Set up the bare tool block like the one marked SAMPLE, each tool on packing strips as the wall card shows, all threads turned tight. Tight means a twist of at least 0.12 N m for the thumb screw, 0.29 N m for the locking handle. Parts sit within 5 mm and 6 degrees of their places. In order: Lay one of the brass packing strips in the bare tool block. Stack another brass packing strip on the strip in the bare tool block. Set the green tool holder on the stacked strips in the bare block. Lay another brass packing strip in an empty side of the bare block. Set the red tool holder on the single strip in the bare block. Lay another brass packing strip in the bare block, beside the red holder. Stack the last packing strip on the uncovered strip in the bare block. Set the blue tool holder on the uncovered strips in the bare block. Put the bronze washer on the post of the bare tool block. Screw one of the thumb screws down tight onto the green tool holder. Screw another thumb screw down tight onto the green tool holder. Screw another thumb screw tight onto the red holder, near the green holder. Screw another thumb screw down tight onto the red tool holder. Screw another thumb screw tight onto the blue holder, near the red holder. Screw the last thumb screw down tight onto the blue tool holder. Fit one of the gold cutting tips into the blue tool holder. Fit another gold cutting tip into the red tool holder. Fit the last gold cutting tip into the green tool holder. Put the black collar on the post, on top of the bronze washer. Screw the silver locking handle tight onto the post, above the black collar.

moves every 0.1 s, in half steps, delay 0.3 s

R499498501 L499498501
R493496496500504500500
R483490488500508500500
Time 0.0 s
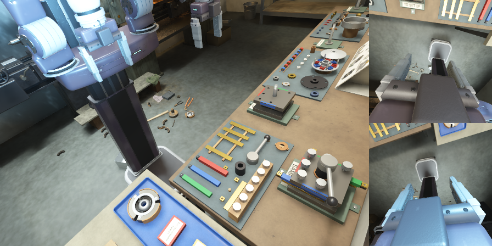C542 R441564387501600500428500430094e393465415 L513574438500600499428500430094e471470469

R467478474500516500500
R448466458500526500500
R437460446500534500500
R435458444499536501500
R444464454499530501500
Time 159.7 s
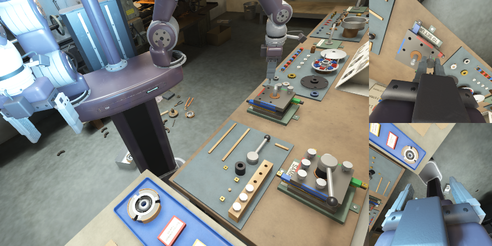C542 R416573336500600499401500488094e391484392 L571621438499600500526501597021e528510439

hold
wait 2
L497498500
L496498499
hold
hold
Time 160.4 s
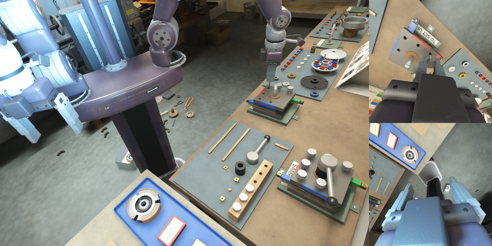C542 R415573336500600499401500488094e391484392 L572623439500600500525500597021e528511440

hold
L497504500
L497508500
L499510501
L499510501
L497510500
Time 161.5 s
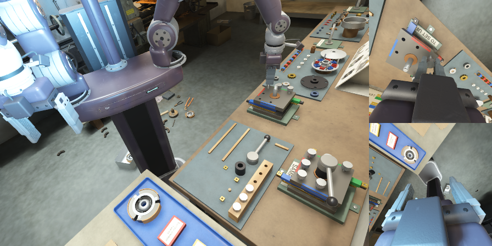C542 R415573336500600499401500488094e391484392 L571626438500600500525500597021e530513439

L497506500
L497516500
L499514501
L500508500499508499500
L499502499499550499500
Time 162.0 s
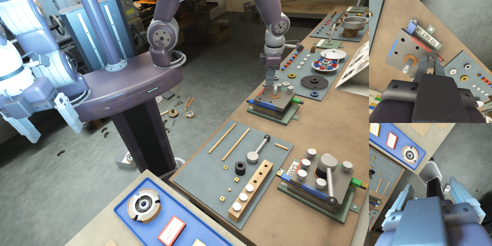C542 R415573336500600499401500488094e391484392 L571628438500600500525500597021e530514439

L499502499500594500500
L499502499500616500500
L499502499497622500500
L499502499497622500500
L499502499499622501500
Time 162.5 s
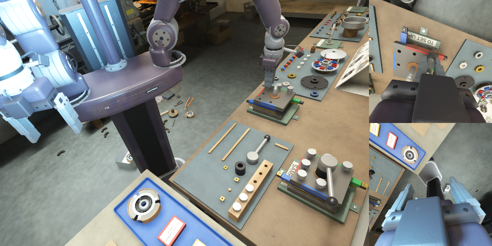C542 R415573336500600499401500488094e391484392 L571629439500600500565500576021e531515439

L499502499499622501500
L499502499499622501500
L499502499499622501500
L499502499499622501500
L499502499499622501500
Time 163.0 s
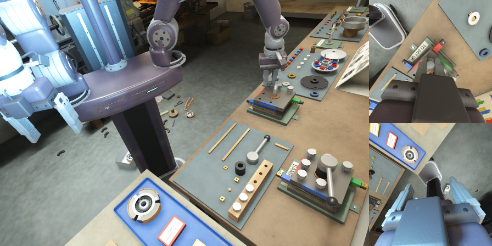C542 R415573336500600499401500488094e391484392 L571629439500600500597500474021e531515439

L499502499499622501500
L499502499499622501500
L499502499499622501500
L499502499499622501500
L499502499497622500500
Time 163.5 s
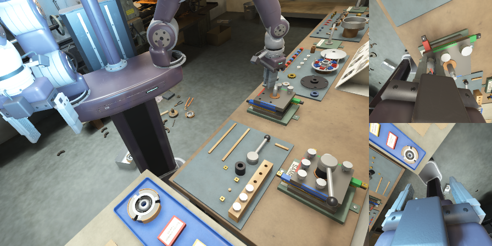C542 R415573336500600499401500488094e391484392 L571630439500600500507500400021e532515439

L499502499497622500500
L499502499500622500500
L499502499500622500500
L499502499499622501500
L499502499499622501500
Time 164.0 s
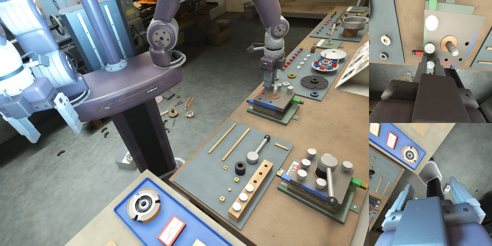C542 R415573336500600499401500488094e391484392 L571630439500600500413500450021e532515439

L499502499499622501500
L500502500499622501500
L500502500499622501500
L500502500499622499500
L500502500499612499510
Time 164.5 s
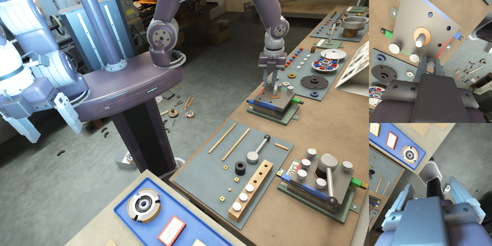C542 R415573336500600499401500488094e391484392 L571630439500600500412500547021e532515439

L500502500500572500506
hold
hold
hold
hold
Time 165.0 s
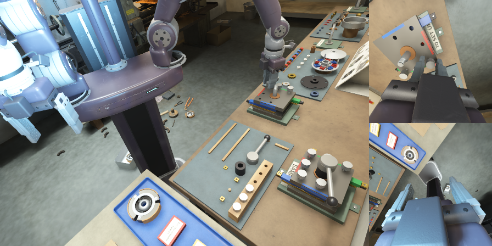C542 R415573336500600499401500488094e391484392 L572630438500600500480500598031e532516439

hold
L497498500
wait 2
L497496500500452500500
L497494500500402500500
L499494501500382500500
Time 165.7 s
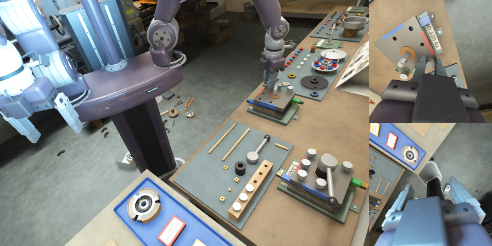C542 R415573336500600499401500488094e391484392 L571630439500600500480500598027e532516439

L499496501500380500500
L497498500501378499500
L497498500503378500500
L497498500500380500500
L497498500500380500500
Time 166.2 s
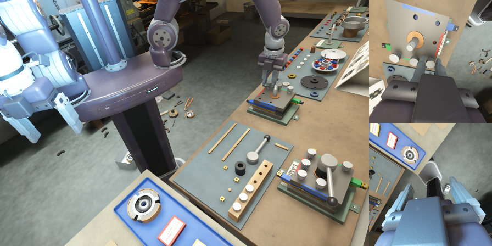C542 R415573336500600499401500488094e391484392 L571630439500600500416500554027e532515440

L497498500500380500500
L499498499503380500500
L497498500503380500500
L497498500500380500500
L499498501500378500500
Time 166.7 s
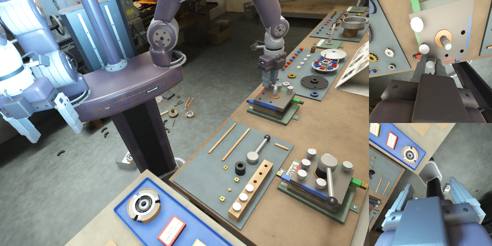C542 R415573336500600499401500488094e391484392 L571630439500600500415500447027e531515440

L499498501501378499500
L497498500501380499500
L497498500500380500500
L499498499500380500500
L499498499501380499500
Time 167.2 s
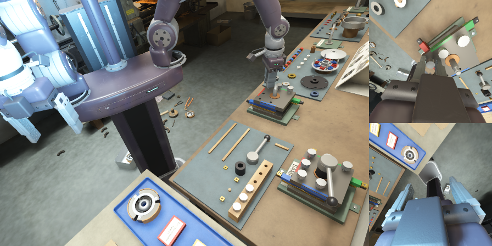C542 R415573336500600499401500488094e391484392 L571630439500600500511500401027e531515439

L497498500501380499500
L497498500500380500500
L499498501500380500500
L499498501501380499500
L497498500501380499500
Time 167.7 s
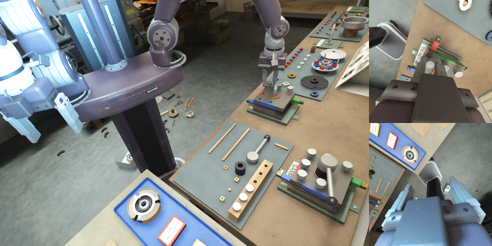C542 R415573336500600499401500488094e391484392 L571630438500600500594500467027e531515439

L497498500500380500500
L499496499500380500500
L499496499501388499473
L499498499501428499500
hold
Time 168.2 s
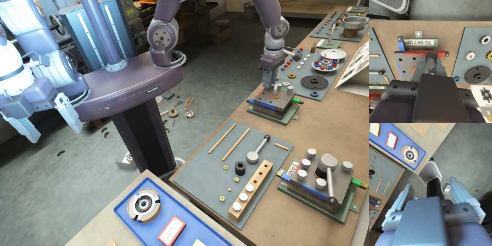C542 R415573336500600499401500488094e391484392 L571630439500600500571500570027e531515440

L497498500500496500500
L497498500500508500500
L497500500500550500500
L497500500500596500500
L497500500500616500500
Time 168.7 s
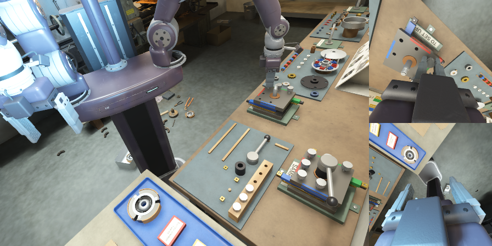C542 R415573336500600499401500488094e391484392 L571630439500600500524500597021e531515439

L497500500499620501500
L497500500499620501500
L499500501499622501500
L499500501499622501500
L499500501499620501500
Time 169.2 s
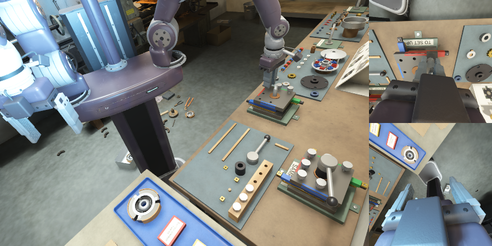C542 R415573336500600499401500488094e391484392 L571630438500600500587500550021e531515439

L500500500499620501500
L500500500499620501500
L500500500499620501500
L500500500499620501500
L500500500499620501500
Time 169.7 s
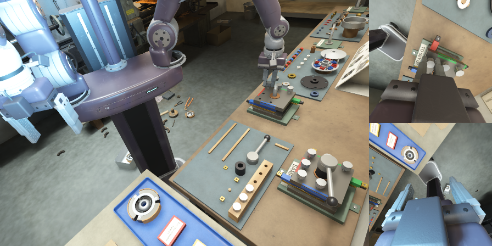C542 R415573336500600499401500488094e391484392 L571630438500600500582500443021e531515439

L500500500499620499500
L500500500499622499500
L500500500499622501500
L500500500499620501500
L501500499497620500500
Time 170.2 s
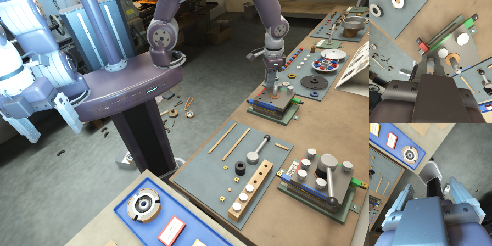C542 R415573336500600499401500488094e391484392 L571630439500600500485500401021e531515439

L500500497499620499500
L500500497499620499500
L499500499497620500500
L499500499497622500500
L499500499499622501500
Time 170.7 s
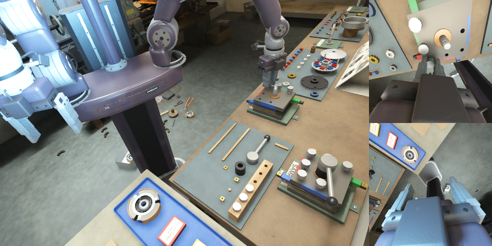C542 R415573336500600499401500488094e391484392 L571630439500600500404500471021e532515439

L499500499500620500500
L499500499499620501500
L499500499499612501510
L499500499499570499506
L499498499500526500500
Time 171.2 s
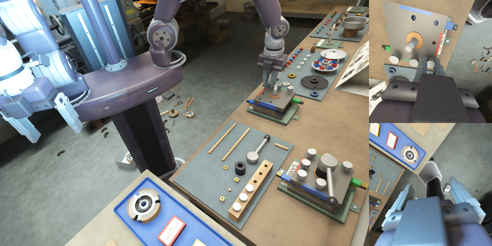C542 R415573336500600499401500488094e391484392 L571630439500600500433500574021e532515439

hold
L497498500
hold
hold
hold
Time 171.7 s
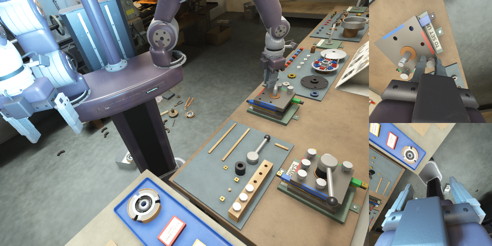C542 R415573336500600499401500488094e391484392 L572630438500600500480500598027e532516439

L499498501500450500500
L497498503500400500500
L496498501501382499500
L497498500501380499500
L499496499501380499500
L499496499501380499500
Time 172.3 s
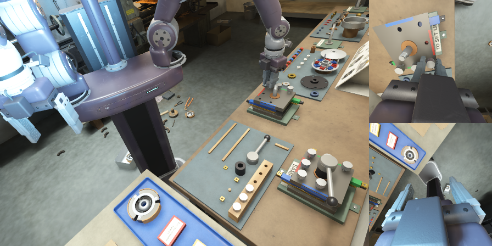C542 R415573336500600499401500488094e391484392 L571630439500600500447500585027e532516440

L497498500500380500500
L499498501500378500500
L499498501500378500500
L499498499500380500500
L497498500501380501500
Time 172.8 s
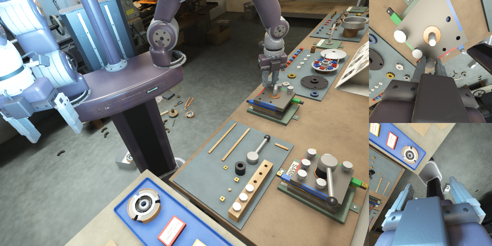C542 R415573336500600499401500488094e391484392 L571630438500600500401500490027e531515439

L497498500503380500500
L497498500501380499500
L497498500500380500500
L499498501500380500500
L497498500501380499500
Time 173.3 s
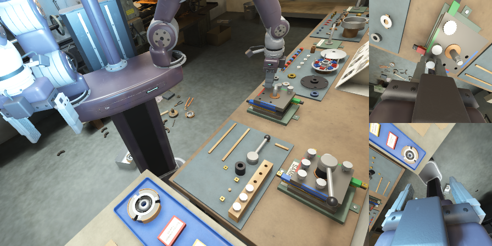C542 R415573336500600499401500488094e391484392 L571630439500600500467500406027e532516439

L497498500501380499500
L499496499500380500500
L500498500500380500500
L497498500501378499500
L497498500501378499500
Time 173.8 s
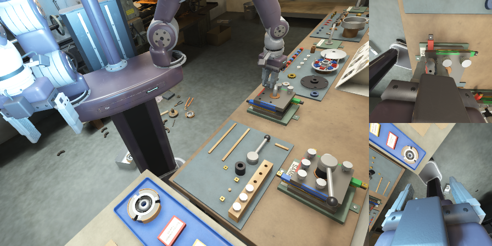C542 R415573336500600499401500488094e391484392 L571630439500600500570500429027e531515439

L497498500500380500500
L499498501500380500500
L497498500501380499500
L499498499501380499500
L499498499500388500473
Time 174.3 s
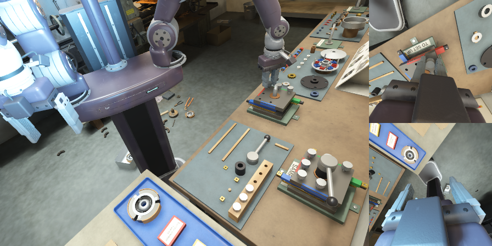C542 R415573336500600499401500488094e391484392 L571630439500600500594500533027e532516439

L500496500500430500500
L497498500500474500500
hold
L497498500500508500500
L497498500500550500500
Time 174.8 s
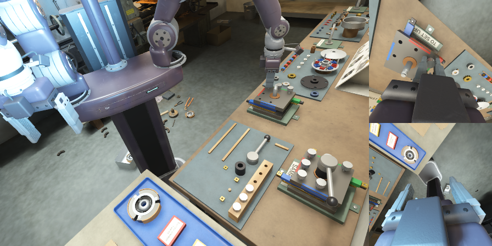C542 R415573336500600499401500488094e391484392 L572630438500600500526500596021e532516440

L497498500500596500500
L497498500500616500500
L497498500500620500500
L497498500499620501500
L499498501499620501500
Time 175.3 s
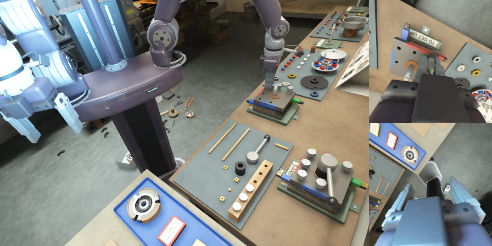C542 R415573336500600499401500488094e391484392 L571630438500600500566500575021e532516439

L499498501497620500500
L499498501499622501500
L499498501500620500500
L500498500500620500500
L500498500499620501500
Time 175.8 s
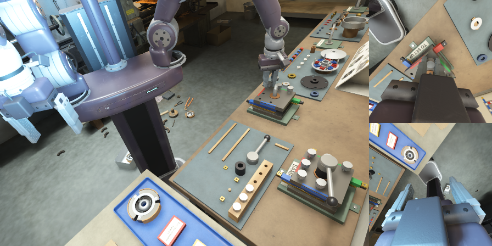C542 R415573336500600499401500488094e391484392 L571630438500600500599500485021e532516439

L500498500497622500500
L500498500499622499500
L500498500499620499500
L500498500500620500500
L501498499500620500500
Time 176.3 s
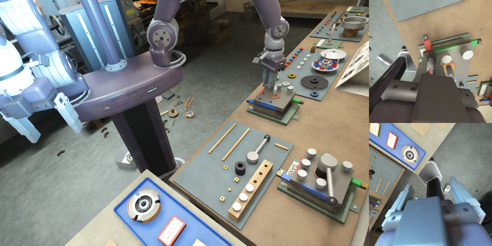C542 R415573336500600499401500488094e391484392 L571630438500600500529500404021e532516439

L501498499497620500500
L501498499497620500500
L500498497500620500500
L500498497500620500500
L500498497497622500500
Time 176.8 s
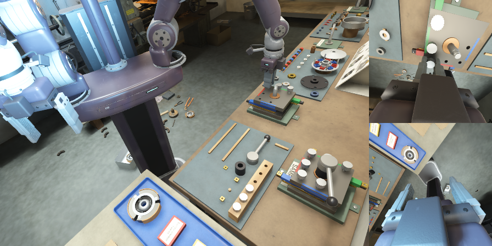C542 R415573336500600499401500488094e391484392 L571630439500600500426500433021e532516439

L499498499497622500500
L499498499499620501500
L499498499500620500500
L499498499497620500500
L499498499497612500510
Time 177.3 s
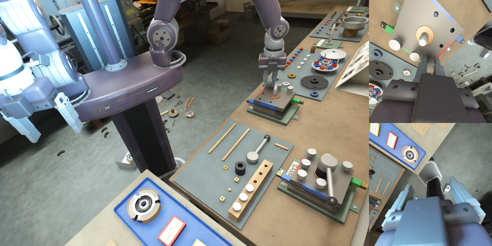C542 R415573336500600499401500488094e391484392 L571630439500600500407500538021e532516439

L499498499500570500506
L499498499500526500500
hold
L496498501
hold
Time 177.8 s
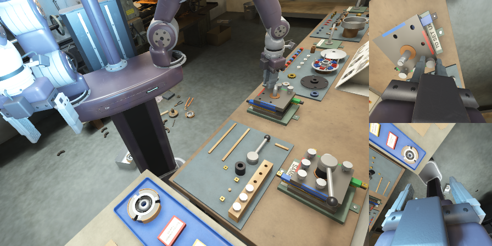C542 R415573336500600499401500488094e391484392 L572630438500600500478500598027e532516439

hold
hold
L497498500500452500500
L497498500501406499500
L497498500501388499500
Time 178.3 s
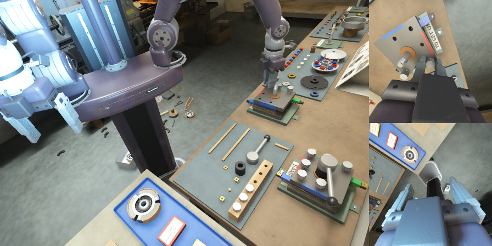C542 R415573336500600499401500488094e391484392 L571630439500600500480500598027e532516439

L497498500501386499500
L499498501500384500500
L500496500500386500500
L499496499500386500500
L497498500503386500500
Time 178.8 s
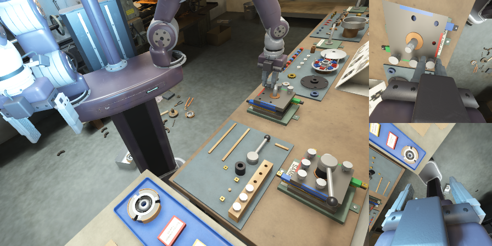C542 R415573336500600499401500488094e391484392 L571630439500600500418500557027e532516439

L497498500503386500500
L497498500500386500500
L497498500500386500500
L499498501500386500500
L499498501501386499500
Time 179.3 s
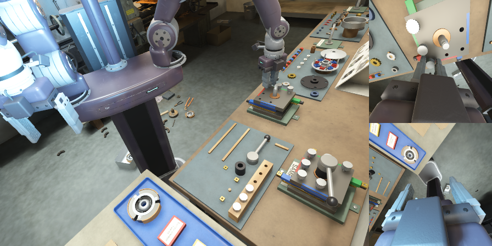C542 R415573336500600499401500488094e391484392 L571630438500600500416500446027e532516439

L497498500501384499500
L499498499500386500500
L499498499500394500474
L499498499500432500500
hold
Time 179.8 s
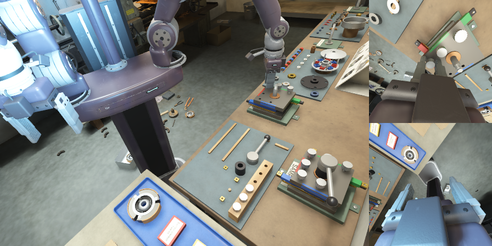C542 R415573336500600499401500488094e391484392 L571630439500600500506500400027e532516439

hold
L499498499500500500500
hold
hold
L499498499500550500500
L499498499500598500500
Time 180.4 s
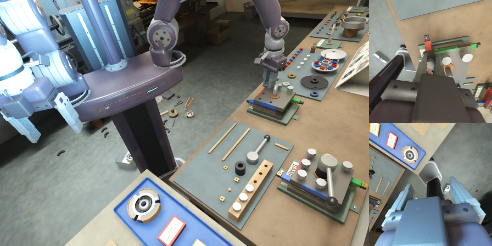C542 R415573336500600499401500488094e391484392 L571630439500600500546500411021e532516439

L499498499500616500500
L499498499500616500500
L497498500499616501500
L497498500499618501500
L497498500499618501500
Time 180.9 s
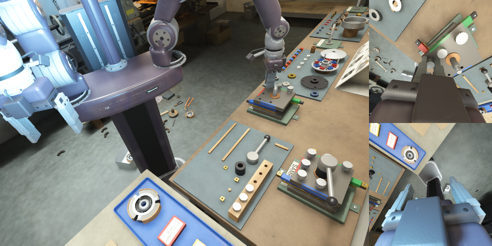C542 R415573336500600499401500488094e391484392 L571630439500600500480500402020e532516439

L497498500497616500500
L497498500497616500500
L499498501499616501500
L500498500500616500500
L500498500500618500500
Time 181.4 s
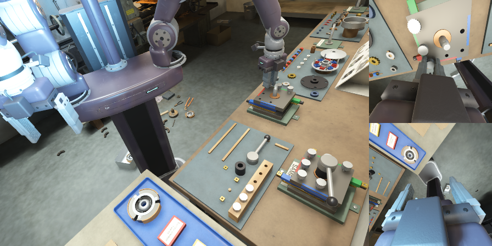C542 R415573336500600499401500488094e391484392 L571630438500600500404500472021e532516439

L500498500500618500500
L500498500497610500500
L501498501499570501500
L500498500500528500500
hold
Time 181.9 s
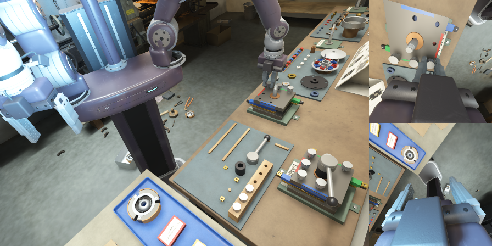C542 R415573336500600499401500488094e391484392 L571630438500600500430500571022e532516439

hold
L500498500500500500510
L500498500500500500506
hold
hold
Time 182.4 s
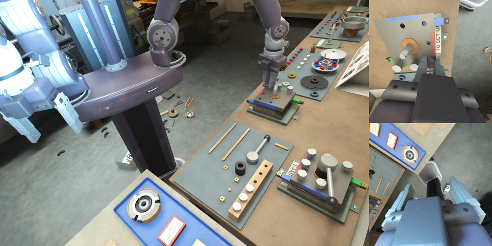C542 R415573336500600499401500488094e391484392 L571630439500600500446500584021e532516439

L497496500
L496476499
L494454497500498500500
L492438486500488500500
L484436469500474500500
L473444440501452499500
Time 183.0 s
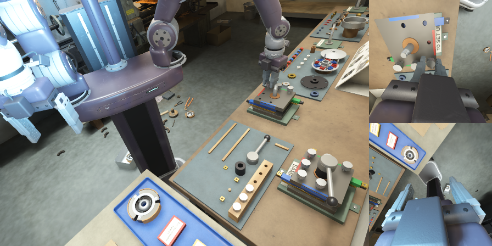C542 R416573336500600499401500488094e391484392 L572629438500600500446500584027e531515439

L462456412500430500500
L454470392500416500500
L450482384500410500511
L450494384500408500500
L450502384499406501500
